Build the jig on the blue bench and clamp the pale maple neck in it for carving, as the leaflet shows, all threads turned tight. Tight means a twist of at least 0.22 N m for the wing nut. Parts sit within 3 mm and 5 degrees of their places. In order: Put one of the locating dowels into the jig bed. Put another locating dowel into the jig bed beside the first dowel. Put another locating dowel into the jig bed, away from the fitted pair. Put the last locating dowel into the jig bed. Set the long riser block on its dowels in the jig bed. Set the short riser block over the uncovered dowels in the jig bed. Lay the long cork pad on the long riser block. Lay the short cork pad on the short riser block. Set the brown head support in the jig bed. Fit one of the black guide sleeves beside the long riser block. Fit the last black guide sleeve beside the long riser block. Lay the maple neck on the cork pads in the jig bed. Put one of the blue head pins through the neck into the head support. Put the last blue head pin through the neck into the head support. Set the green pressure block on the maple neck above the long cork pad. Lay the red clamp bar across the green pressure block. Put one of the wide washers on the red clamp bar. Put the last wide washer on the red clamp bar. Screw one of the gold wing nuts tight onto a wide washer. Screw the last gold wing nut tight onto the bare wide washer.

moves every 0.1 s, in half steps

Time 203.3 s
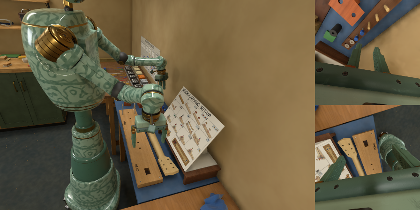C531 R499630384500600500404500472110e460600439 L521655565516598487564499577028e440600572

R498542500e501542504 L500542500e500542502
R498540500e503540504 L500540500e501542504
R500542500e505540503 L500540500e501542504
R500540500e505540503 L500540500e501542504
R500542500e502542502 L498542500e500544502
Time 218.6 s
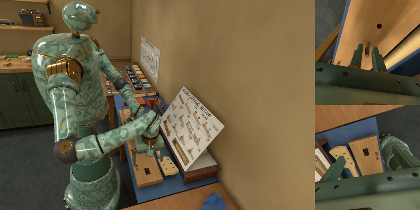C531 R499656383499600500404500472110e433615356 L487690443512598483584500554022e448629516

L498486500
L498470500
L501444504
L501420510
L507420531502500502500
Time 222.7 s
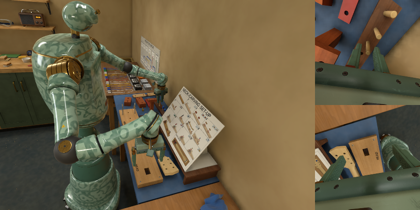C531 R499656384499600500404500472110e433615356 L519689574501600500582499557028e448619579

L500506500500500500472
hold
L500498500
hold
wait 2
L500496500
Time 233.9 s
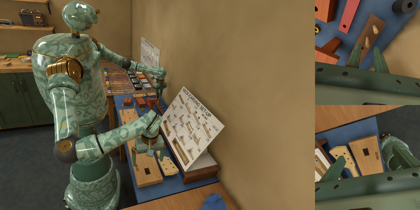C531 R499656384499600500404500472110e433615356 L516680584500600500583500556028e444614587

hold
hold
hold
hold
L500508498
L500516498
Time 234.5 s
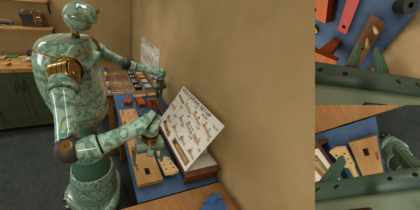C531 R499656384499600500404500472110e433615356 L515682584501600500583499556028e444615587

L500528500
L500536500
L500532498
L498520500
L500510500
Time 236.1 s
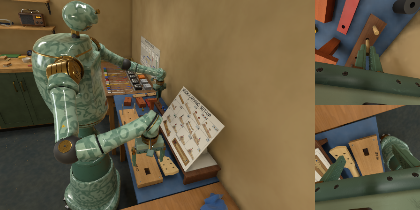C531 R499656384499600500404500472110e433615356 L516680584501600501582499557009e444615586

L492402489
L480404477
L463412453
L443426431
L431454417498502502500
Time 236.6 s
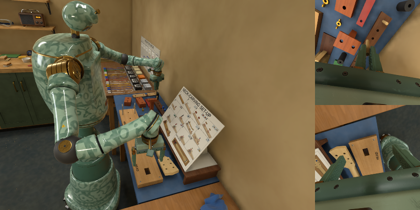C531 R499656384499600500404499472110e433615356 L507658572502600501582498557009e439608596

L424480410
L424496406
L423500404
L423500404
L422500406498502502500e504514489
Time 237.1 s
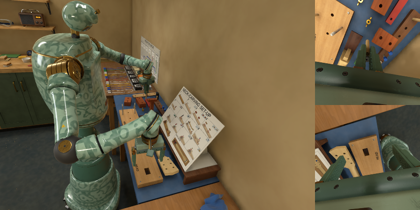C531 R499656384499600500404499472110e433615356 L487656548501600501583498556009e435608598

L424500406
L423502404
L424510406
L426522408500502500500
L436546420
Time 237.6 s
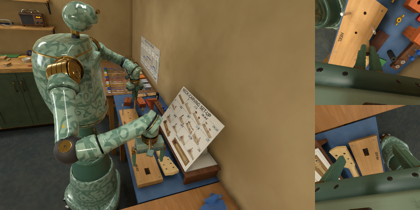C531 R499656384499600500404500472110e433615356 L468660525501600501584498555009e440613592

L449568439e490562457
L468582464e469566466
L484582484
L495566497
L500544500
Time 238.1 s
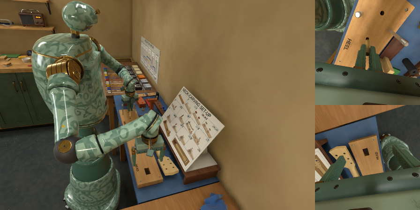C531 R499656384499600500404500472110e433615356 L462679518501600501584499555009e434627584

L500520500
L500506500
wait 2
L500500500
L500504500
L500506500
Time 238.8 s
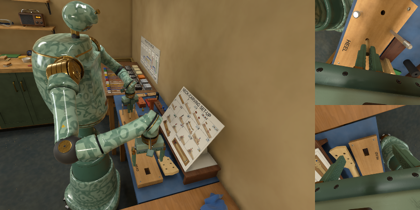C531 R499656384499600500404500472110e433615356 L463681518501600501584499555009e433628583

L500506498500500502500
L500508498
L500508500
L498510502
L498510502
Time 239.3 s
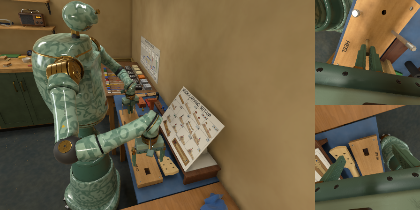C531 R499656384499600500404500472110e433615356 L463683518500600501584500555009e433629583

L498512500
L500510500
L500508500
L500508500
L500510500
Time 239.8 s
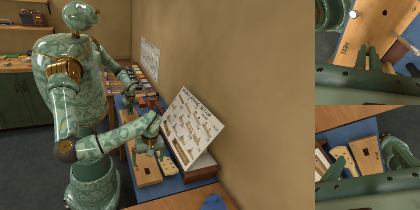C531 R499656384499600500404500472110e433615356 L463686518500600501584500555009e432630582

L500510500
L500510500
L498510500
L498508500
L500508500
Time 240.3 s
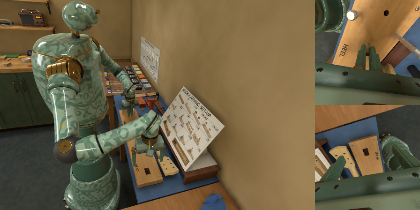C531 R499656384499600500404500472110e433615356 L462689518500600501584499555009e431631582

L500508500
hold
hold
L500500500
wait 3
L500500500500500500513
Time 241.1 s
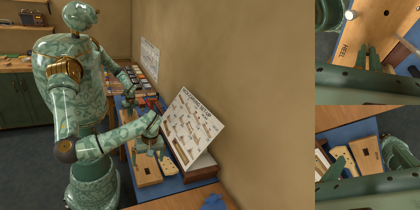C531 R499656384499600500404500472110e433615356 L463690518500600501584500555009e431631582

hold
hold
hold
hold
hold
L500498500
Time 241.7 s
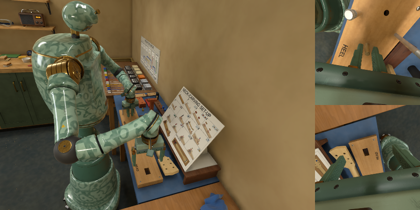C531 R499656384499600500404500472110e433615356 L463690518500600501584500555022e431631582

L498488500
L498474500
L500448502
L503426504
L513420518
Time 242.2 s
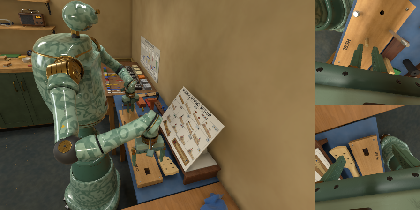C531 R499656384499600500404500472110e433615356 L463677518500600501584499555022e434627584

L526426537500500498506
L539448561498500498500
L550474580
L558492591498498498500
L562500594496498499500e465482537
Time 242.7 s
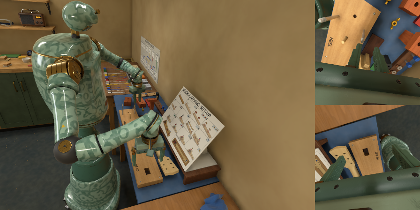C531 R499656384499600500404500472110e433615356 L475668537502600499583499555028e433616595

L562502594495500497500
L560500592497500496500
L560500594497498496500
L562500594
L560500594497498496500
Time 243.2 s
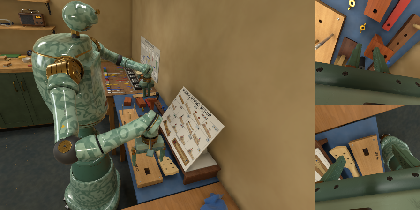C531 R499656384500600500404500472110e433615356 L491668562503600495583500556028e428612601

L560500592
L560504592497500496500
L562512592497500496500
L559534588497498496500
L554554581
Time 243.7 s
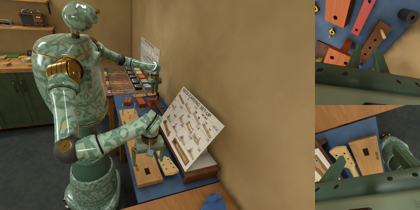C531 R499656384500600500404500472110e433615356 L507673586505600492582500557028e432611599

L539554561
L524542539502500498500
L513524518
L505510505
hold
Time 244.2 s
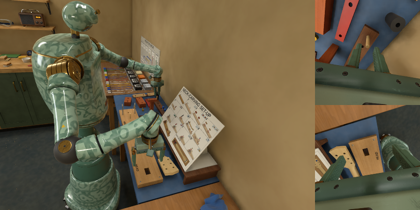C531 R499656384499600500404500472110e433615356 L512681593506599492582499557028e438614593

hold
L500506500
L500514500
L500526498
L500534498
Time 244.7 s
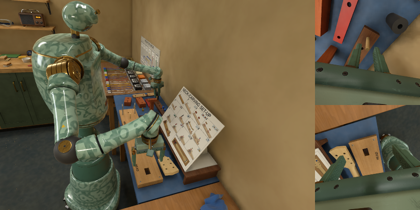C531 R499656384499600500404500472110e433615356 L512685593506599492582499557028e438615592

L498532498
L498522500
L500512500500500498500
L500506500500500498472
hold
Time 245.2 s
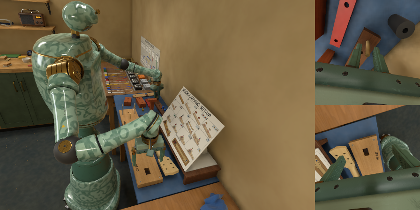C531 R499656384499600500404500472110e433615356 L512689593507599492582499557011e439617590

hold
hold
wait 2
L500496500
L500482500
L498464498
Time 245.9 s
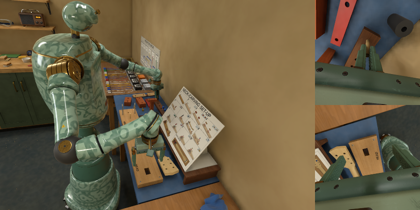C531 R499656384499600500404500472110e433615356 L512687593507599492582499557009e438616590

L489438492500506500500
L479420479498512500500
L457426458498524502500
L436446437498534502500
L420472421498542502500
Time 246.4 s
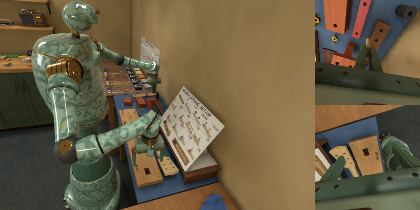C531 R499656384499600500404499472110e433615356 L502671583506599491592498540009e430611600

L413490416498546502500
L413498416498548502500
L415500413498548502500
L413502414500548502500
L413502416500546502500
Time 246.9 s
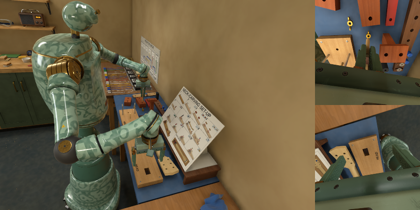C531 R499656384499600500404499472110e433615356 L480670560501600491600499498009e419611605

L413502414498546502500
L415506413498548502500
L419526419498546500500
L425546426498542500500
L443548444500530500500e486546474
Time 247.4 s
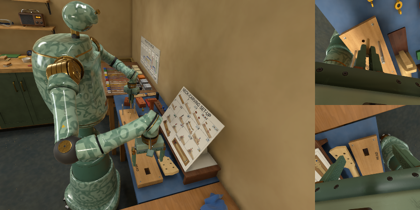C531 R499656384499600500404500472110e433615356 L459677540497599491592499460009e417617602

L462538463500518500500
L481522483500510500500
hold
hold
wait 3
L500502502
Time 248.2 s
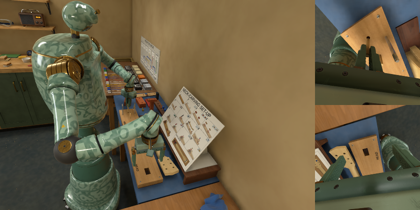C531 R499656384499600500404500472110e433615356 L456681537496600491589499455009e415622599

L502506502
L502508502498500500500
L500508500
L500508500
L500508500
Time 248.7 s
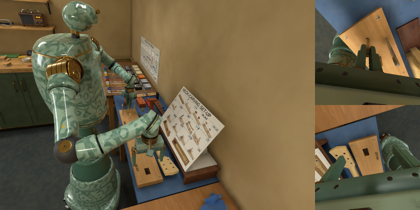C531 R499656384499600500404500472110e433615356 L457683537496599490589499455009e414622599

L498508500
L498510500
L498512500
L500510500
L500508500
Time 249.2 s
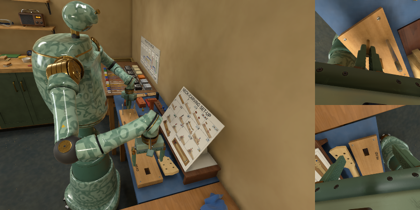C531 R499656384499600500404500472110e433615356 L456686537496599490589499455009e414623599

L500510500
L500510500
L500510500
L500508500
L498508500
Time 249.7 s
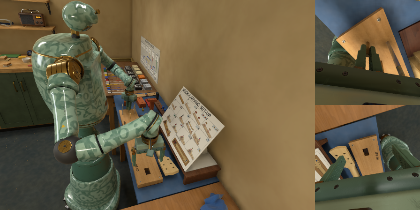C531 R499656384499600500404500472110e433615356 L456688537496599490589499455009e413624598

L498510500
L500510500
L500506500
hold
hold
L500500500500500500513
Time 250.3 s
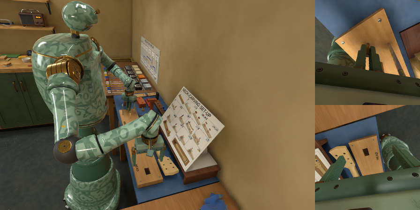C531 R499656384499600500404500472110e433615356 L456690537496599490589499455009e413625597

hold
hold
hold
hold
hold
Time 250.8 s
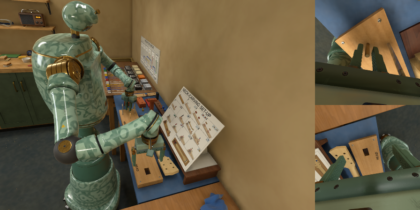C531 R499656384499600500404500472110e433615356 L456690537496599490589499455022e413625597

L500492500
L500478500
L500454500
L498430500
L500420502
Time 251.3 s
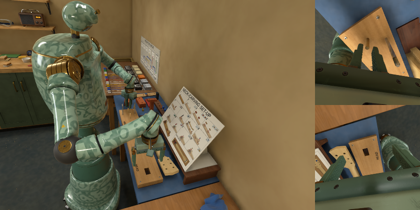C531 R499656384499600500404500472110e433615356 L456681537496599490589499455022e415621600

L500424500
L501440504500498502500
L505466509500496502500
L514488528502484500500
L526498551504470499500
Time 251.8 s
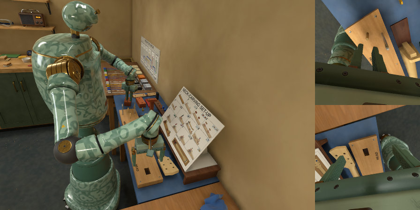C531 R499656383499600500404500472110e433615356 L458668540497600491591499459022e418614604

L537502573504458499540
L548508590506448499540
L551524600508444499534
L551548602508442499500
L549566598508444499500e487516496
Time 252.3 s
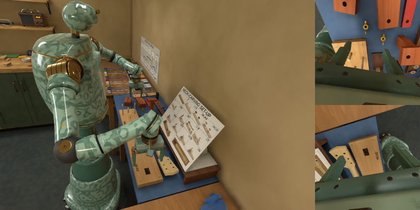C531 R499656384499600500404500472110e433615356 L470674563500600495600500504072e413608608

L546576592508446499500
L535570574506456501500
L524552551504470501500
L514530528504484499500
L505512509
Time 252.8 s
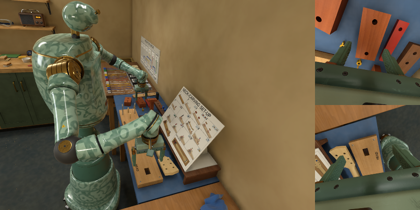C531 R499656384499600500404500472110e433615356 L478688580500600500593500537072e413614605

L500502500
hold
hold
L500506500
L500514500
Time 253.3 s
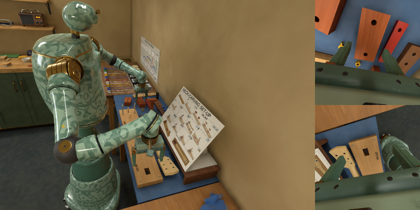C531 R499656384499600500404500472110e433615356 L478689580501600500593499538072e413614605

L500526500
L500532498
L498530498
L498520500502500500500
L500510500
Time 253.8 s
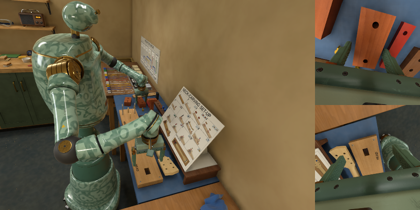C531 R499656384499600500404500472110e433615356 L478696580501600501593499538072e414618603

L500504500500500500460
L500502500500500500460
L500500500500500500460
L500500500500500500490
L500500500500500500490
L500500500500500498490
L500498500
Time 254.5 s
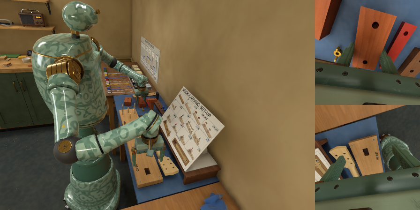C531 R499656384499600500404500472110e433615356 L478697580501600501593499538055e414618602

L500484500500500500500
L500466498
L497440490
L491420477
L483408450500502500500
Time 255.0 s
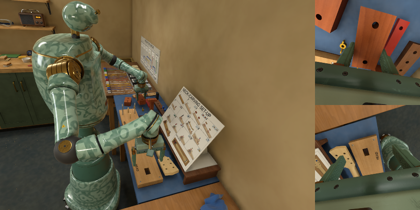C531 R499656384499600500404500472110e433615356 L478686578501600501593499538055e413613606

L477406425500504500500
L470410405
L467418398498504502500
L466440392498506502500
L466464392
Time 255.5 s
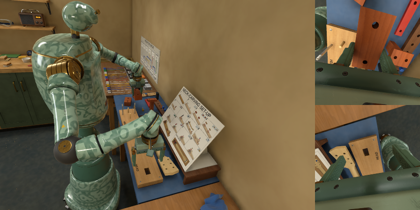C531 R499656384499600500404500472110e433615356 L470665554501600501594498534055e419610606

L466484390500504500500
L464494392498506500500
L467498402
L472500417500504500500e545532449
L481508442500502500500
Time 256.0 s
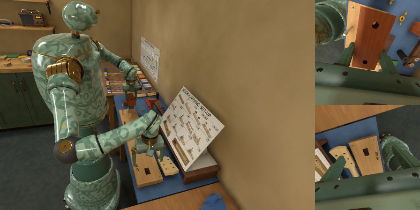C531 R499656384499600500404500472110e433615356 L462663528502600501595498531055e433617594

L489518465
L494540487
L495558497
L498556500
L500538500
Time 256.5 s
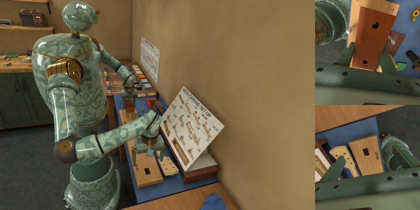C531 R499656384499600500404500472110e433615356 L460674524501600500595499531055e431625589

L500518500
hold
hold
hold
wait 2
L500502502
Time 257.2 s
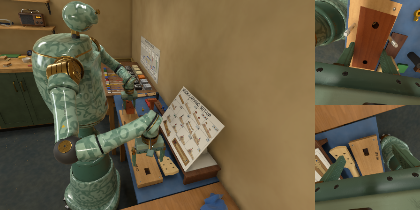C531 R499656384499600500404500472110e433615356 L460676523501600500595499531055e429626589

L500504502
L500506500
L500506500500502502500
L498508500
L500508500
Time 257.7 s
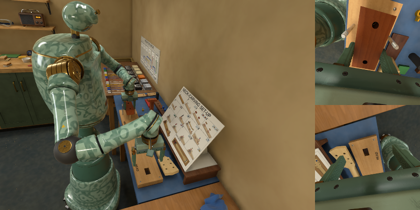C531 R499656384499600500404500472110e433615356 L461679524500600500595500530055e429627588

L498510500
L500508500
L500504500
hold
hold
L498508500
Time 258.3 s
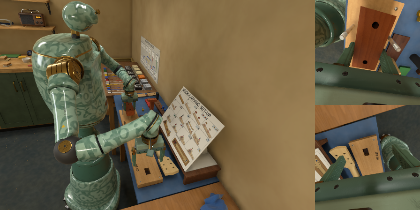C531 R499656384499600500404500472110e433615356 L461680524500600500595500530055e428627588

L498518500
L500530500
L500538500
L500534500
L498524500
